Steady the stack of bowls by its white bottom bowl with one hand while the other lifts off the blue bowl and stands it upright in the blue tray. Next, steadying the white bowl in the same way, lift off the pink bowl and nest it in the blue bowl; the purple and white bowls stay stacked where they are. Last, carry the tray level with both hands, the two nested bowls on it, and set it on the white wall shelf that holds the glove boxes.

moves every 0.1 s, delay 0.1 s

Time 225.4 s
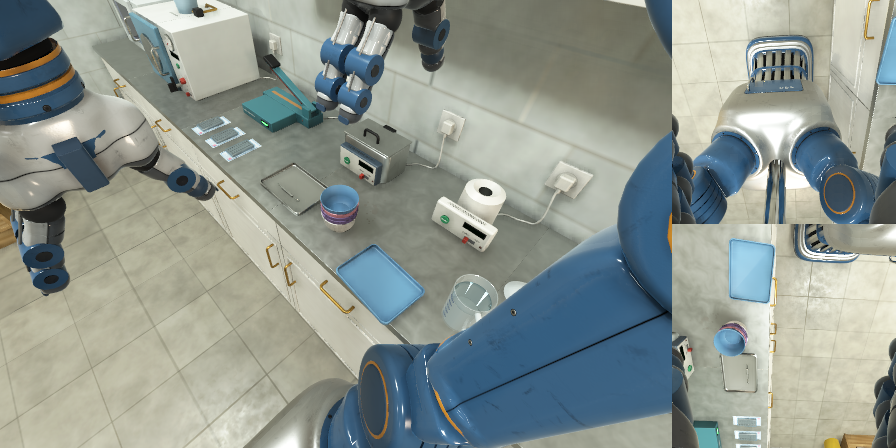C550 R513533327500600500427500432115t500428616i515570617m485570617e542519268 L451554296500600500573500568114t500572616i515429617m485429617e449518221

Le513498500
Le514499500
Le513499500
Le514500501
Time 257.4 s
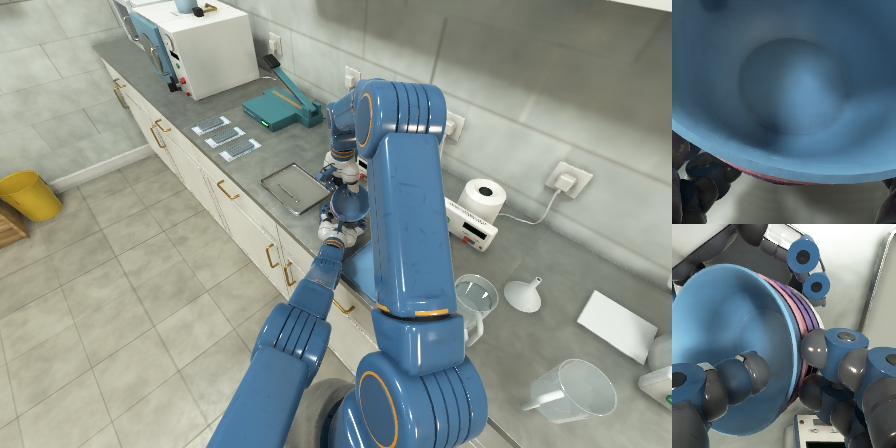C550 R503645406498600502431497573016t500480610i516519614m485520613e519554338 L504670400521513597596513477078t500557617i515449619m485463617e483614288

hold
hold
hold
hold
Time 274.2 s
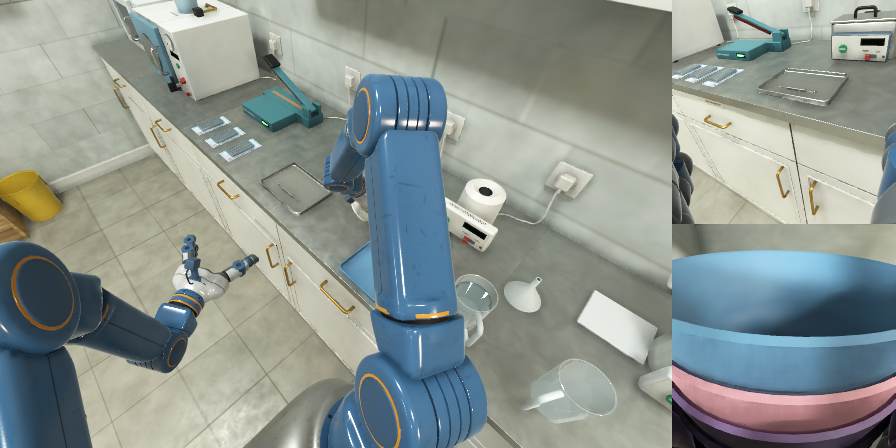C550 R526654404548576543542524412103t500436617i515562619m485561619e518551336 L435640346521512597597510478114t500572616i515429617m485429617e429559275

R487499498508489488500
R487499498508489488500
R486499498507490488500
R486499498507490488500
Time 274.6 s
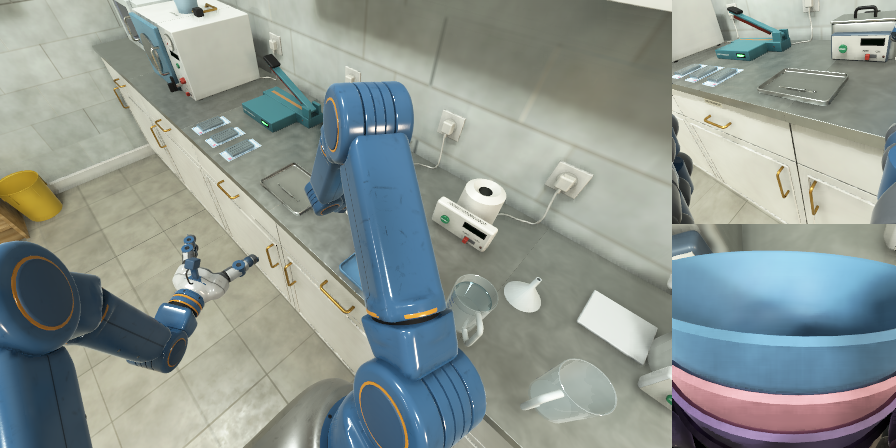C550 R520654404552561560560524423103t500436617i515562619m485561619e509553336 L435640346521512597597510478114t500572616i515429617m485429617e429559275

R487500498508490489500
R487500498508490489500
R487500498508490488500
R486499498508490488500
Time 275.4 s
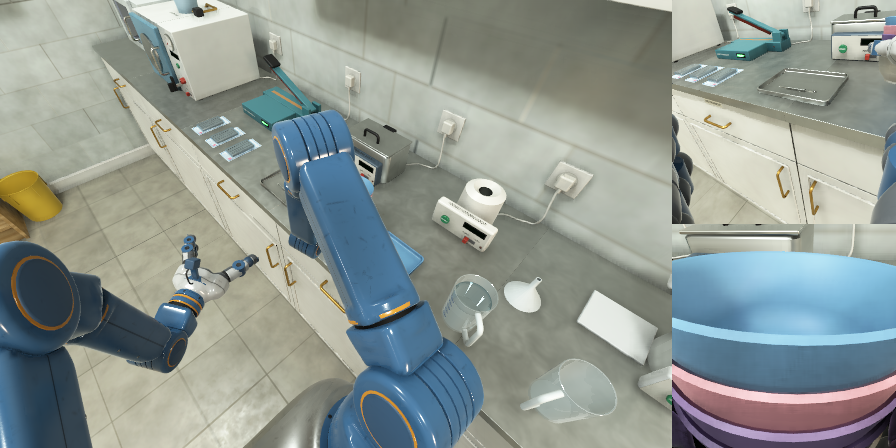C550 R508655402545526586586512451103t500436617i515562619m484561619e491565337 L435640346521512597597510478114t500572616i515429617m485429617e429558275

R488501498507490489500
R489504498507491490500
R492513498505494493500e490526504
R495520499503496495500
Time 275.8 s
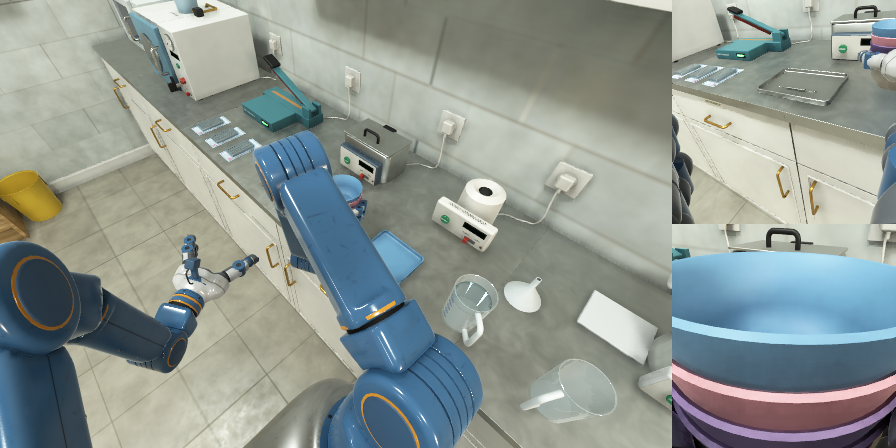C550 R502657402535510593594502465103t500436617i515562619m484561619e484574337 L435640346521512597597510478114t500572616i515429617m485429617e429558275

R499518499t500516503i499481502m503484502
R500511500
R501505499
R501501499
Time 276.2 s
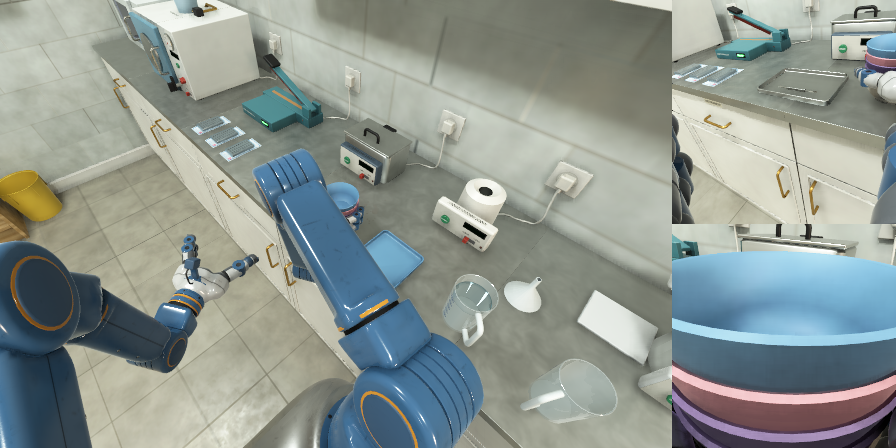C550 R502663401533507594594500467103t500436617i515562619m485560619e481583339 L435640346521512597597510478114t500572616i515429617m485429617e429558275

hold
hold
R500501500
R500503500
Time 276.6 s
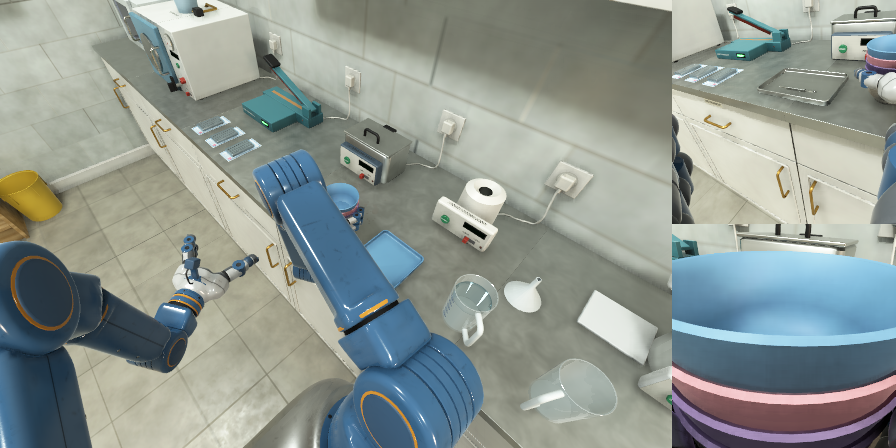C550 R502664401533507594594500467103t500436617i515561619m485560619e481583339 L435640346521512597597510478114t500572616i515429617m485429617e429558275

R500504499
R500503499
R500504499
hold
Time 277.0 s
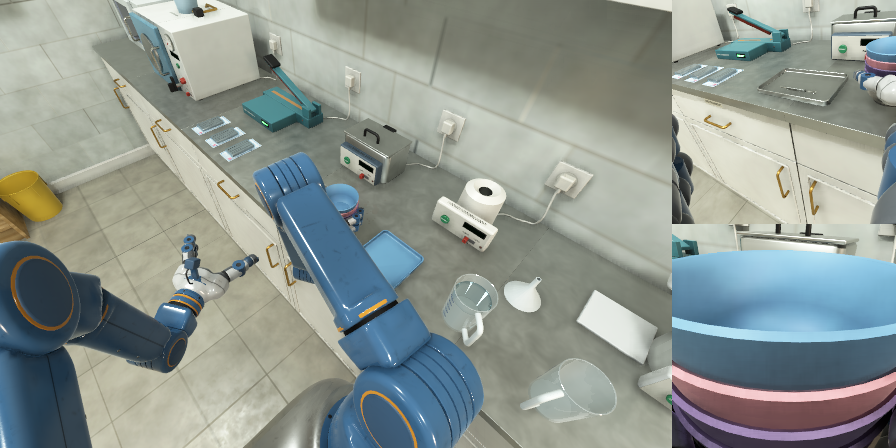C550 R502665402533507594594500467103t500436617i516561619m486560619e481585340 L435640346521512597597510478114t500572616i515429617m485429617e429558275

R501504499 L501500500
Rt500516503i496482502 Le504500502
hold
hold
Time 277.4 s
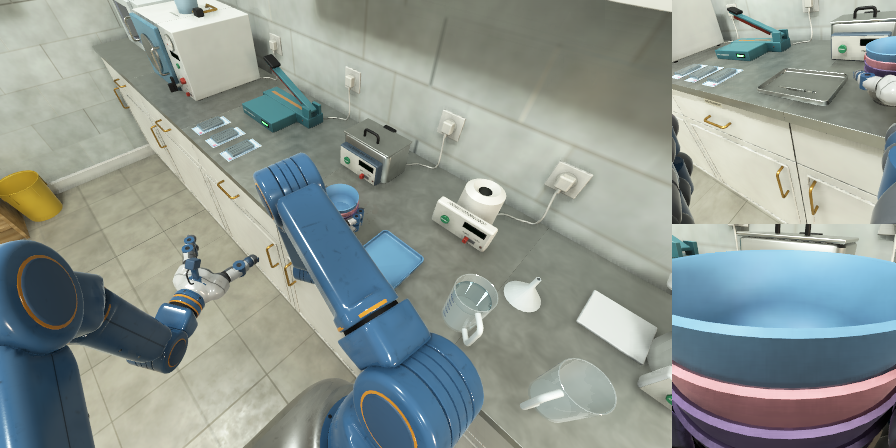C550 R502665402533507594594501467103t500436617i516561619m486560619e481585340 L435640346521512597597510478114t500572616i515429617m485429617e429559276

R500500500500500500500
hold
hold
hold
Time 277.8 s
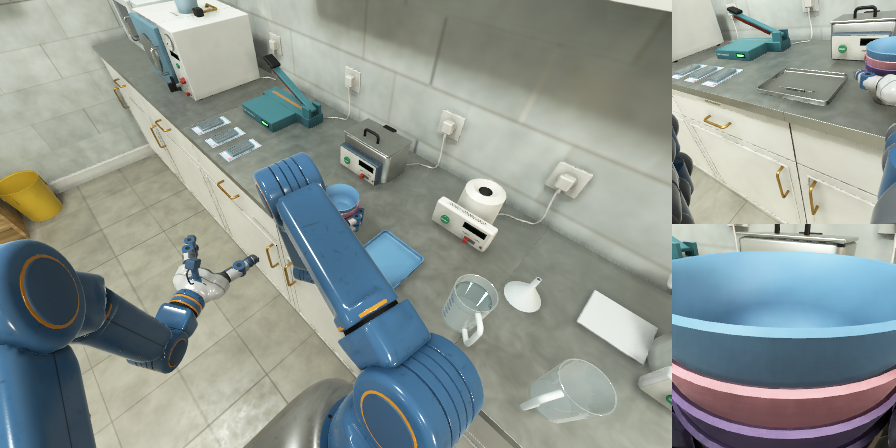C550 R502665402533507594594502467103t500436617i516561619m486560619e481585339 L435640346521512597597510478114t500572616i515429617m485429617e430559275

R500499500500500500500
hold
hold
hold
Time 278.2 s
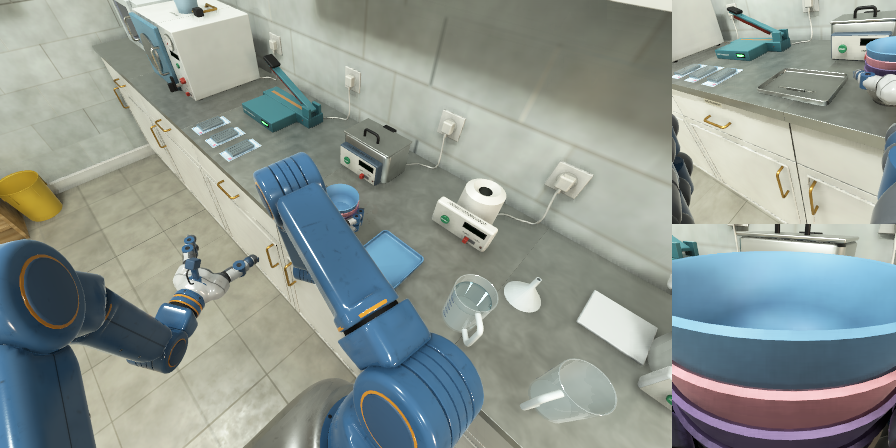C550 R502665402533507594594502467103t500436617i515561619m485560619e481585339 L435640346521512597597510478114t500572616i515429617m485429617e430558275

Rt500515503i498483502
Rt500507502i499492502m501493502
Rt500499500i500500501m500500501
Ri500501500m500501500
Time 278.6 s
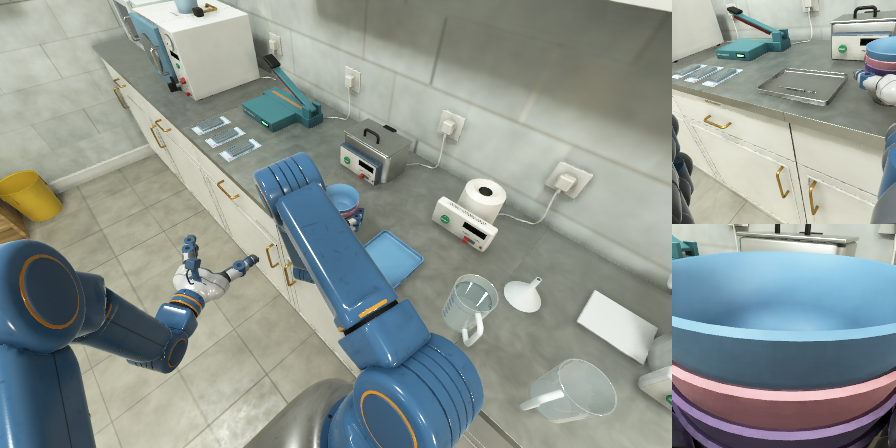C550 R502665402533507594594502467104t500435617i515562619m485561619e481585339 L435640346521512597597510478114t500572616i515429617m485429617e430558275

Rt500499500i500501500m500501500
Rt500499500i500501500m501502500
Rt500499501i500502501m501503501
Rt500500502i500503501
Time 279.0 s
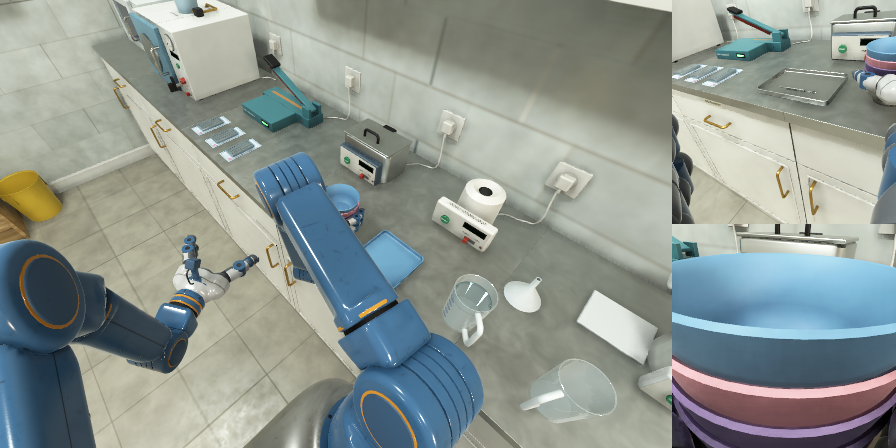C550 R502665402533507594594502467109t500433616i515565618m485564619e481585339 L435640346521512597597510478114t500572616i515429617m485429617e430558275

hold
Rt500499500
hold
Rt500501500i500496501
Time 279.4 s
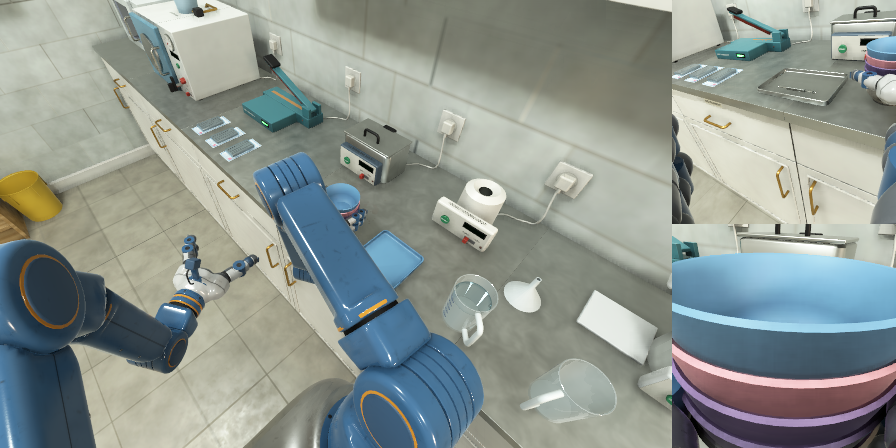C550 R502665402533507594594502467115t500429616i515570618m485567619e481585339 L435640346521512597597510478114t500572616i515429617m485429617e430558275

Rt500502501m500497501
Rt500503501i500496501
R500500500i500497501
Rm500498500
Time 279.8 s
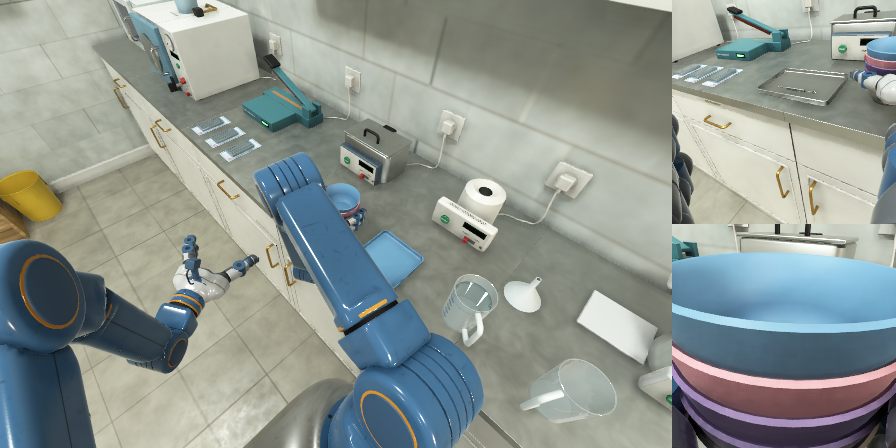C550 R502665402533507594594501467113t500430617i515566619m485566620e481585339 L435640346521512597597510478114t500572616i515429617m485429617e430558275

Rm500498500
hold
R499499495499500499500
R497497489t500502501
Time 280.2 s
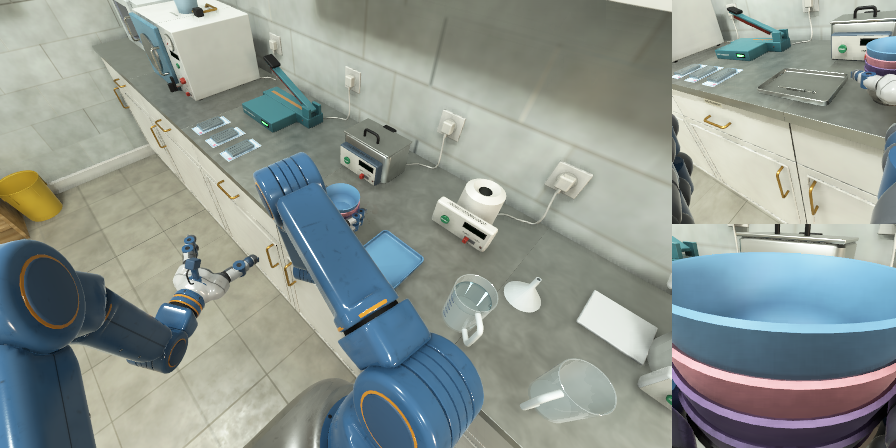C550 R502665402533507594594501467111t500431617i515566619m485564620e481585339 L435640346521512597597510478114t500572616i515429617m485429617e430558275

R495489485500500499500t500503501m500501500
R494477485t500499500i500503499m500504499
R496465488t500496499i500504499m500505499
R498455492i500504498m500505498
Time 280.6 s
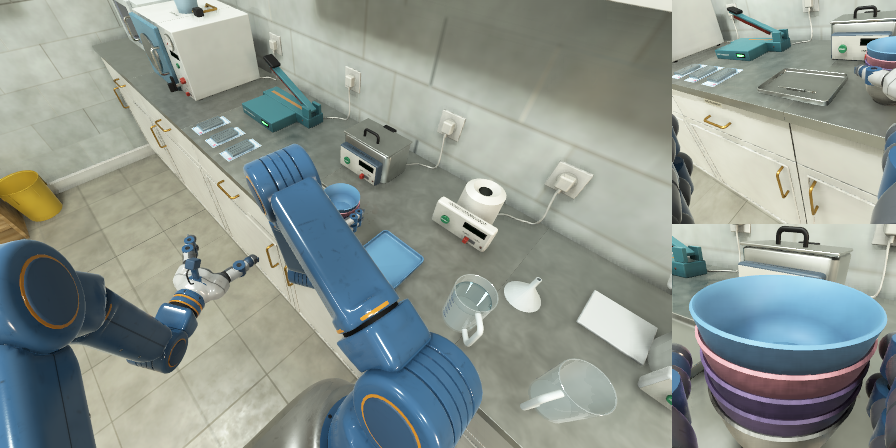C550 R499658395533507594594500467111t500432617i515566619m485566619e479579337 L435640346521512597597510478114t500572616i515429617m485429617e430558275

R499455495t500497499i500503499e513457487
R499462497i500502499
R499475499
R500489500
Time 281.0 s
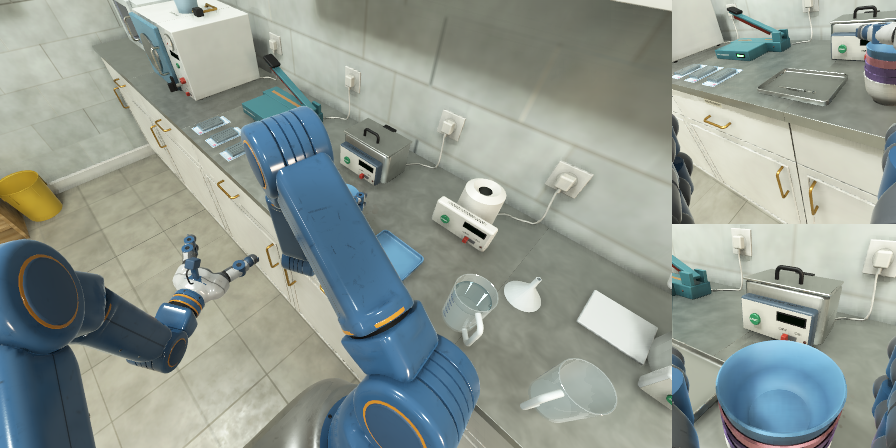C550 R499640394533507594594500467115t500429616i515570618m485570618e484561331 L435640346521512597597510478114t500572616i515429617m485429617e430558275

R500498500
hold
hold
R503499499500503502500t500505500i500494500m500494500
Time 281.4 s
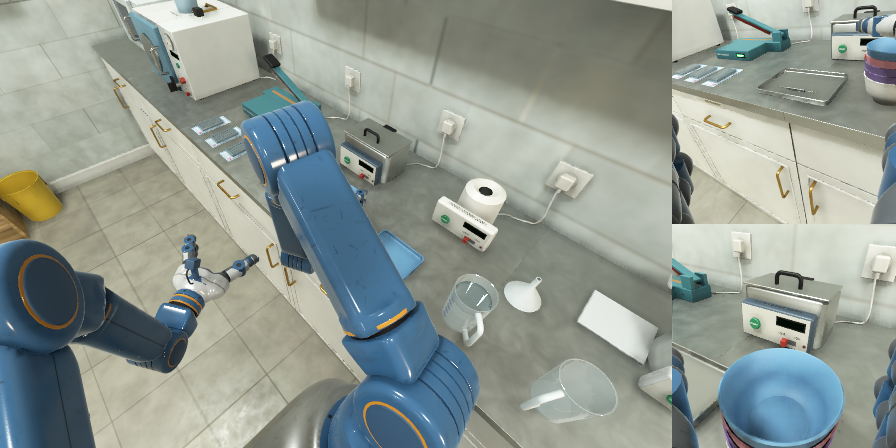C550 R499638394533507594594500467115t500428616i515570618m485570618e484558330 L435640346521512597597510478114t500572616i515429617m485429617e430558275

R507498500501507504500t500511500i500489500m500489500
R511497500501511506500t500511500i500489500m500489500
R514497500501515507500t500510499i500491499m500490499
R516497500501516508500t500510499i500491499m500490499
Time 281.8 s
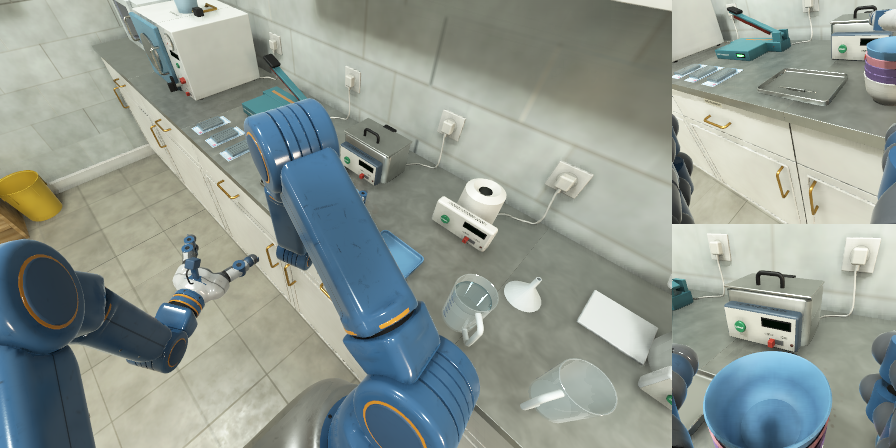C550 R502638393544509589589507455098t500439617i515559618m485559618e486557330 L435640346521512597597510478114t500572616i515429617m485429617e430558275

R516496500501517509500t500511499i500490499m500489499
R516496500502517509500t500511500i500489500m500488500
R515496500502517509500t500512500i500488500m500488500
R514496499502516509500t500512500i500488500m500488500
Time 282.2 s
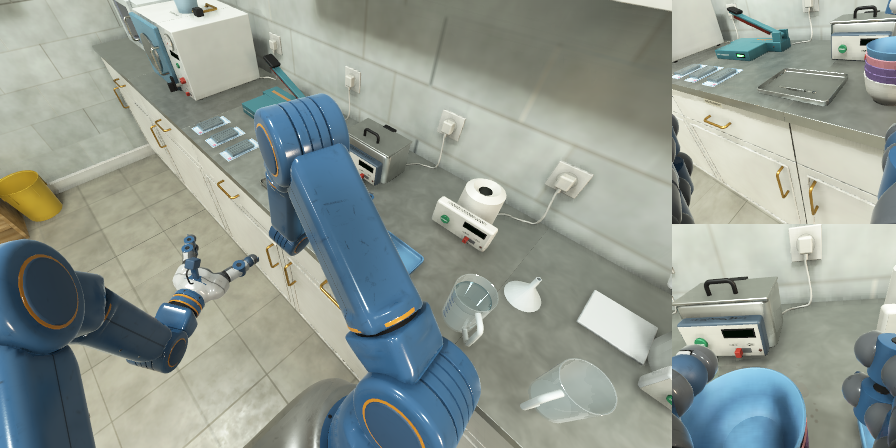C550 R509636394564514575573519434074t500451616i515548618m485547617e489556331 L435640346521512597597510478114t500572616i515429617m485429617e430558275

R513497498502516510500t500512500i500488500m500488500
R512497497502516510500t500512500i500488500m500488500
R511497496502516510500t500502500i500498500m500498500
R511497496502516510500t500508498i500493499m500493499
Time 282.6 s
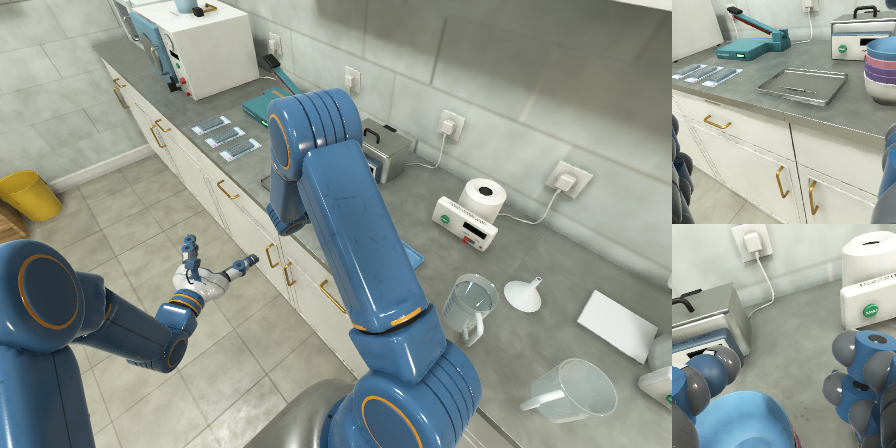C550 R515635393578523558551531419048t500464616i515535618m485534617e493554331 L435640346521512597597510478114t500572616i515429617m485429617e430558275

R510496497502516510500t500504500i500495500m500496500
R509497497502516510500t500505499i500495499m500496499
R508497497503516511500t500511496i500490497m500491497
R507497497504516511500t500502500i500498500m500498500
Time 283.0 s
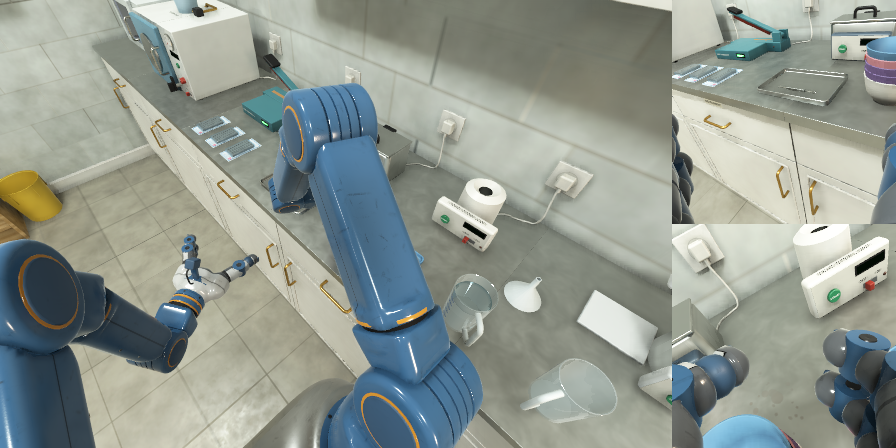C550 R519634391586534538524540411039t500469615i515531617m485530617e497553332 L435640346521512597597510478114t500572616i515429617m485429617e430558275

R506498496503515511500t500506499i500494499m500495499
R505498496503515511500t500496502i500502501m500503501
R504498497504515511500m500503501
R504498497504515511500i500503501
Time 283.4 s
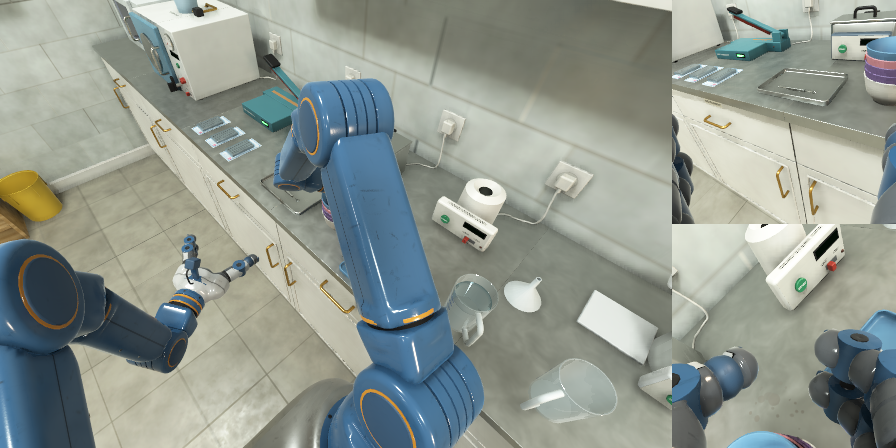C550 R521633390586548520495546411032t500472615i515527616m485527616e502551333 L435640346521512597597510478114t500572616i515429617m485429617e430558275

R504498497503515511500
R503499498504515511500
R501499499504515511500
R500499499504515511500
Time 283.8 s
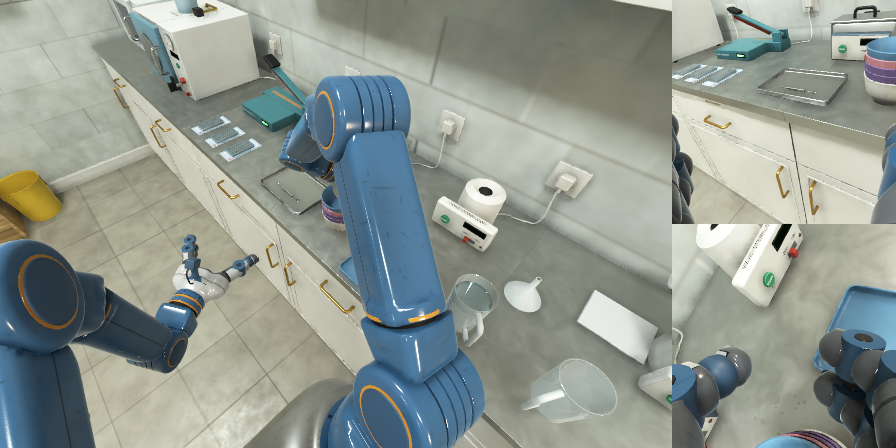C550 R522632389579561504467548419037t500469616i515529617m485530617e506550333 L435640346521512597597510478114t500572616i515429617m485429617e430558275

R499500500505515511500
R499500500505514511500
R499500500505514511500
R499499501505514512500 L505501502
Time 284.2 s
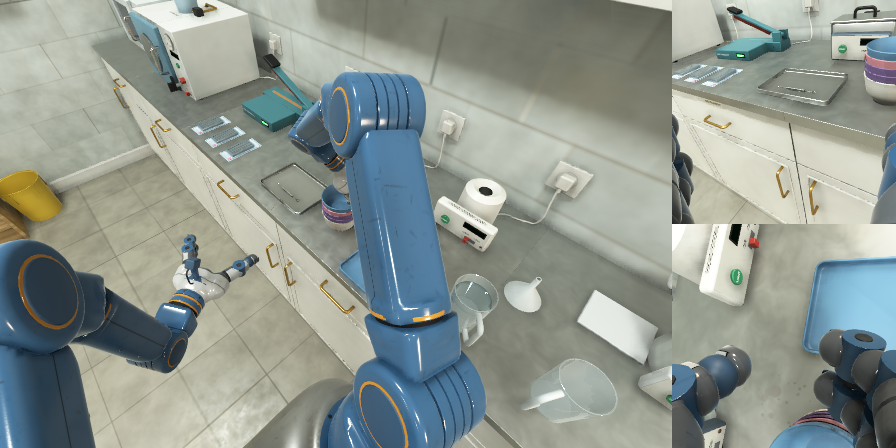C550 R522632389567574492442546433038t500469616i515529617m485530617e511550334 L435640346521512597597510478114t500572616i515429617m485429617e430558275

R498500501505515512500 L514503506
R498501503505515512500 L524505510
R497501505505514511500 L531507513500500499500
R497500505506514511500 L537508516e523509513
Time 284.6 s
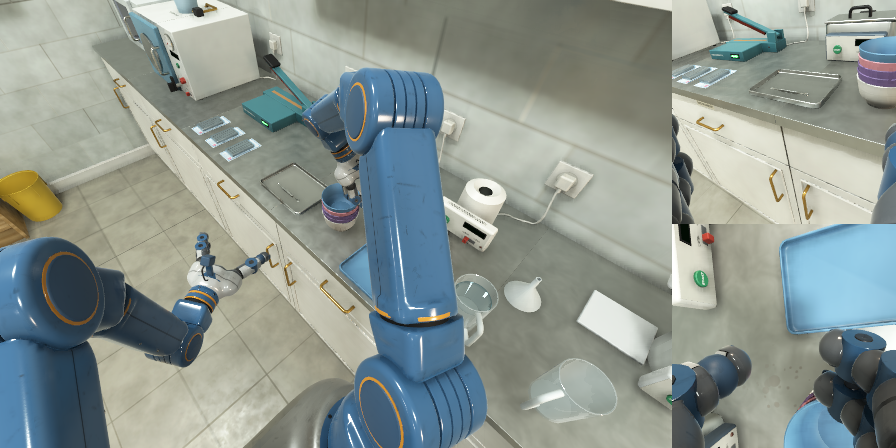C550 R521632390550585485421538452038t500469616i515529617m485530617e516549334 L442642350521512597597510478114t500572616i515429617m485429617e433560277

R497501505506514512500 L542509518e528512515
R497501505506514512500 L545510519500500499500e526511513
R497501506506514512500 L545510519e526513512
R496501506506513512500 L545510518499500499500e528514511
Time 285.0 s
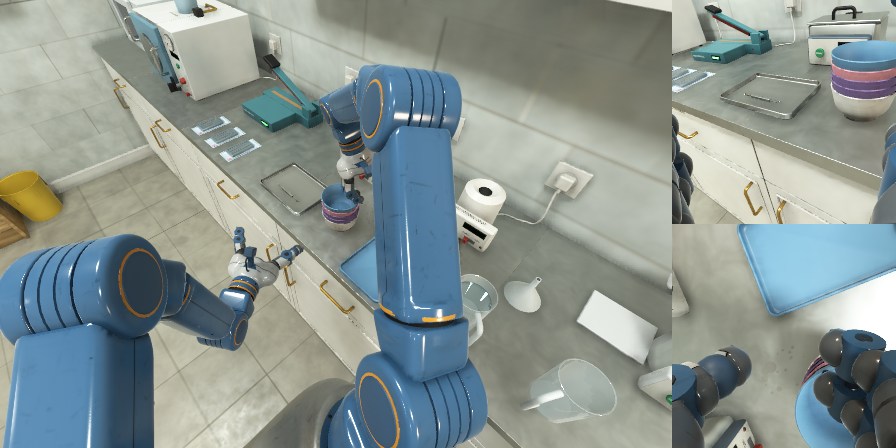C550 R519633393531594485407526474038t500469616i515529617m485530617e520548334 L461646358521512597597508478114t500572616i515429617m485429617e443565283

R497501507506513512500 L545510518e528514509
R497502509506514512500 L544511519500500499500e527518509
R497502510507514512500 L542513521e527520508
R497502510507513511500 L539516523500500499500
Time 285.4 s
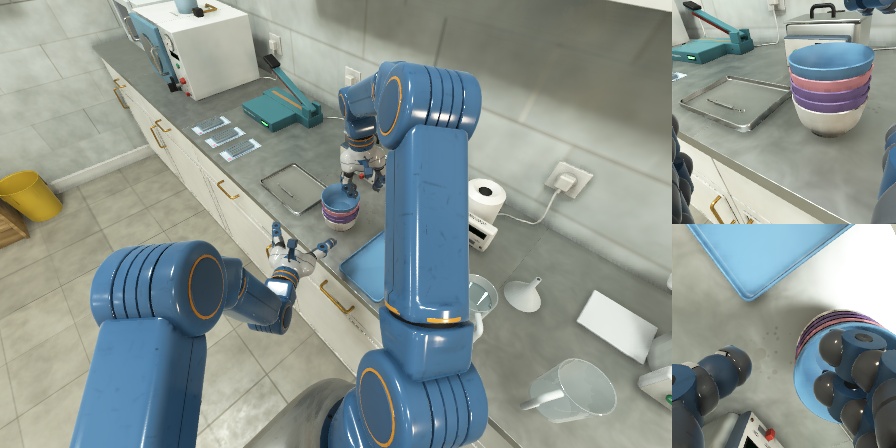C550 R518634397510599489401510496038t500469616i515529617m485530617e526548334 L481651367521512597597507478114t500572616i515429617m485429617e455572288

R498502509506513511500 L535520524
R497501508506512511500 L528520523
R498501507505510509500 L520519521499500500500
R499501505504507506500 L512516517
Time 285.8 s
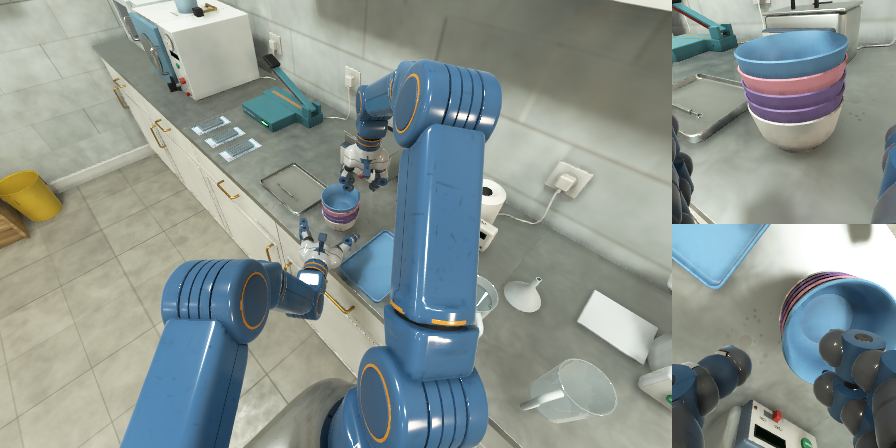C550 R516635400493600499401493515038t500469616i515529617m485530617e531547332 L495660378521512597597506478114t500572616i515429617m485429617e465584291

R499500504503505505500 L507512512500500500500
R499500502 L504507506
L502502502
R500500500500500500500
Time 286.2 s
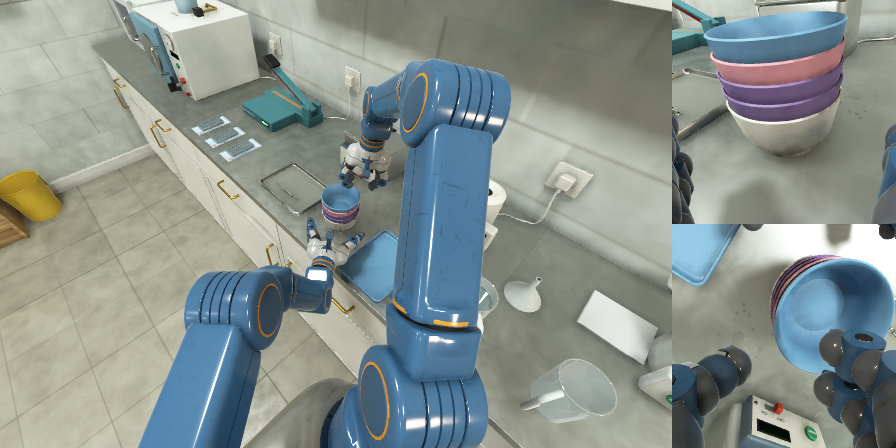C550 R516635402487599503403487521038t500469616i515529617m485530617e533547332 L498665382521512597597506478114t500572616i515429617m485429617e468593292

hold
Rt500499500i500501500
R499500500500502500500t500493500i500507500m500506500 L500500502
R497501500500504499500t500488500i500512500m500512500 L501500506
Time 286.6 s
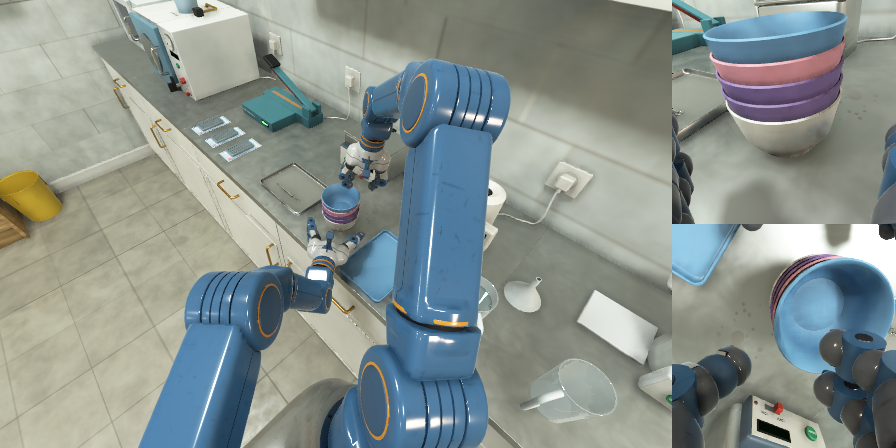C550 R516635402487599503403487521039t500469616i515530617m485530617e533547332 L498664382521512597597506478114t500572615i515429617m485429617e468593292

R495501500499507499500t500483500i500517500m500517500 L502500509
R494502500499509498500t500482500i500519500m500519500 L503500510
R494502501499511498500t500481500i500520500m500520500 L503500510500500501500
R493502501499512498500t500482500i500519500m500520500 L503499511e507507500
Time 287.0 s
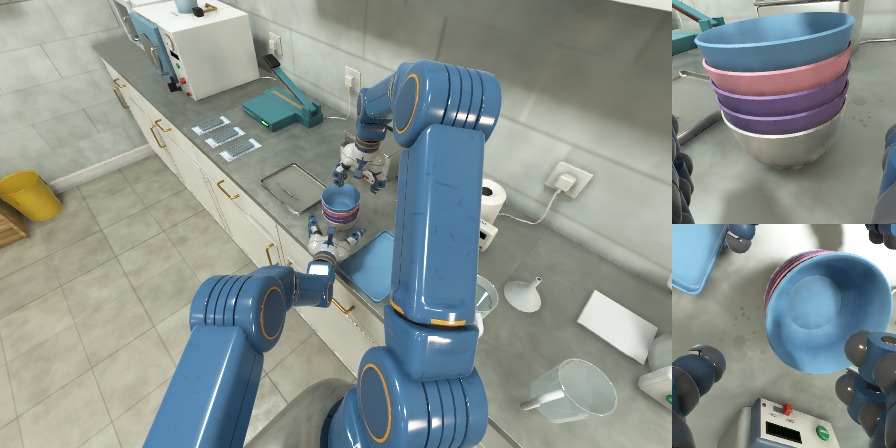C550 R514636402489599503406489533073t500451616i515547618m485547618e531547333 L499665387521512597597506478114t500572615i515429617m485429617e468595292

R493503501498513497500t500481500i500520500m500520500 L502499511
R492503501498513497500i500512500m500512500 L503500511
R492503501499513497500i500507500 L502500511500500501500
R492503501499513497500t500496499i500504499m500503499 L502500511
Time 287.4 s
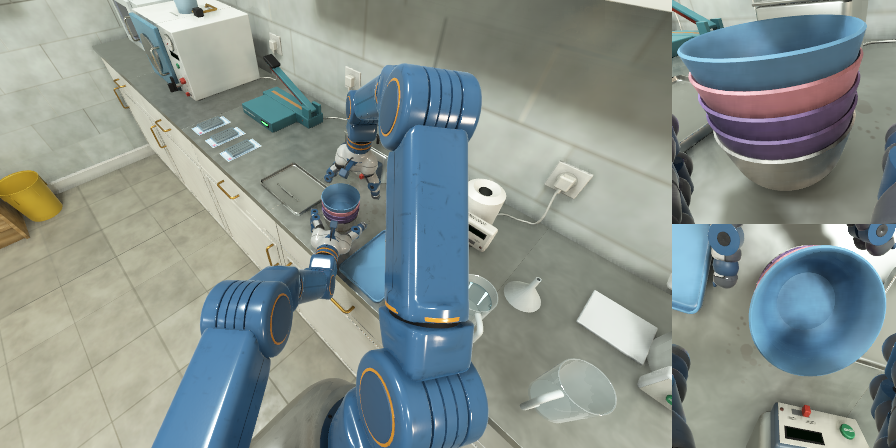C550 R511638403494600502414494551114t500431616i515567618m485568618e526548334 L500665392521512597597507478114t500572616i515429617m485429617e470599292

R492503500499513497500 L503500511
R492503501499513498500 L503500511
R492504501499512498500 L503500511
R491506501498509498500 L503500511
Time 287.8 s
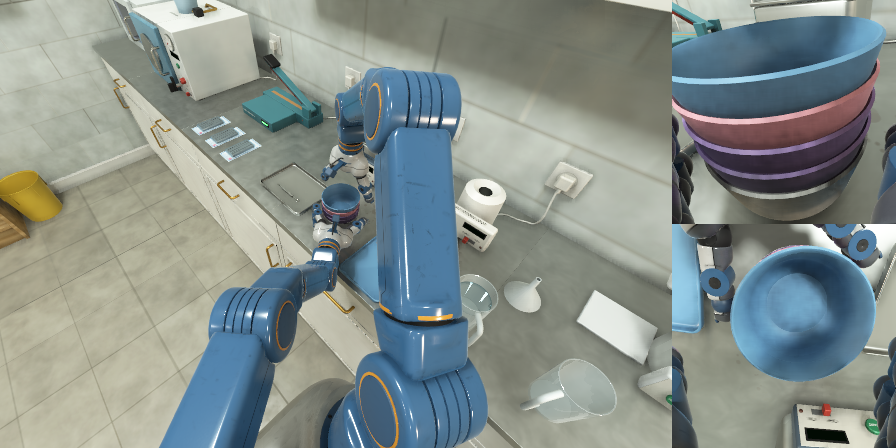C550 R507639404498600501426498567115t500428616i515570618m485570617e521550335 L501665397521512597597507478114t500572616i515429617m485429617e472604292

R492507501499506498500 L502500509500500501500
R492507501500504499500 L501499506
R495505501 L501499503
R498502500
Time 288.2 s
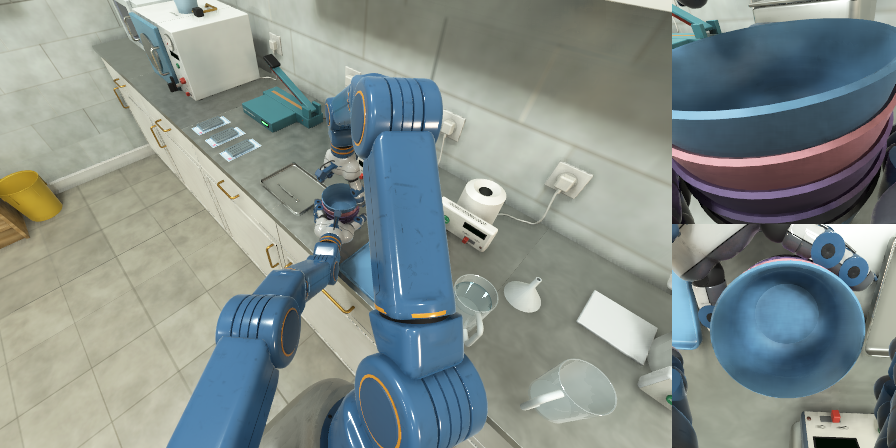C550 R503642404501600500432501574115t500428616i515570617m485570617e517552337 L502665400521513597597508478114t500572616i515429617m485429617e473608291

hold
hold
R500503500 Lt500498500m500504500
R500506500 Lt500491500m500510500
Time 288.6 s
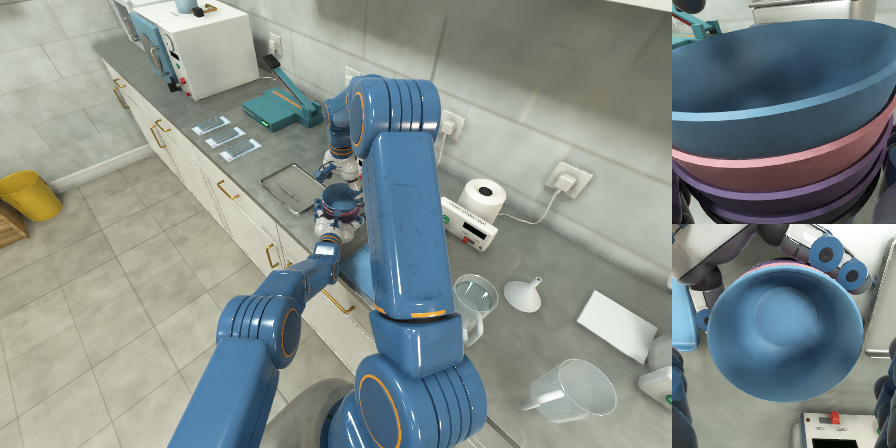C550 R503643404500600500432500574115t500428616i515570617m485570617e517553337 L502665401521512597597508478114t500572616i515429617m485429617e473609291

R500509500 Lt500488500m500512500
R501511499 Lt500488500m500511500
R501511499 Lt500499501i500503501m500498500
R500509500 Lt500498503i500508503m500501502
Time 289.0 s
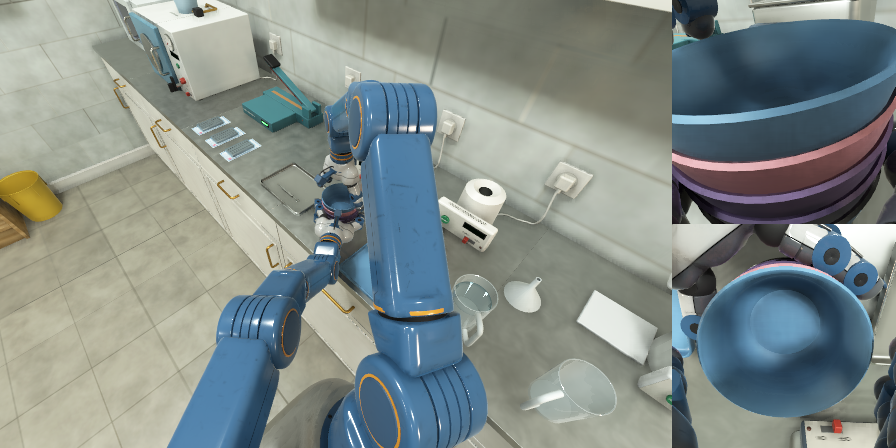C550 R503647404500600500432500574115t500428616i515570617m485570617e517554338 L502665401521512597597508478107t500563615i515429617m485439617e473609291

R500507500 Lt500492504i500513504m500507503
R500504500 Lt500488504m500509503
R500502499 Lt500488503m500509502
Lt500488502m500508501
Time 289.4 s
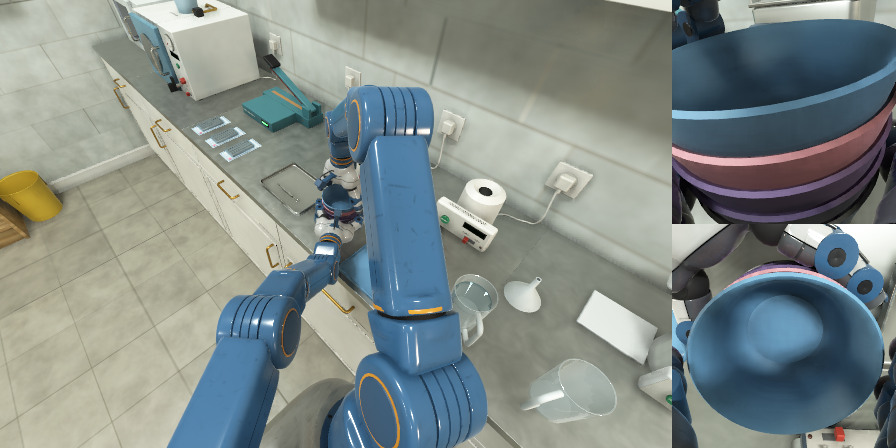C550 R503650404500600500432500574115t500428616i515570617m485570617e516556339 L502665401521512597597508478104t500563618i515434619m485440619e473609291

hold
hold
R501499501t500504500i500495500m500494500 Li500508502
Rt500511500i500489500m500488500
